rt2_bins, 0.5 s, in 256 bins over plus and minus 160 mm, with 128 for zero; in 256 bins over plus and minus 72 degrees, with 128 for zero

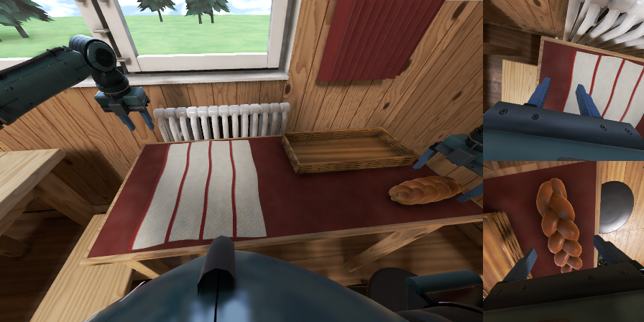R 342 -598 71, -1 -1 -100, -100 -9 1, 110. L 597 268 145, 19 0 -98, -3 -100 0, 51. Base. Head -6 44. Camera 111 -8 426, 72 -7 -69, -10 -99 0

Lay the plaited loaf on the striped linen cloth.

0 128 128 118 128 128 128 21 128 128 128 128 128 128 138 128 128 128 128 128
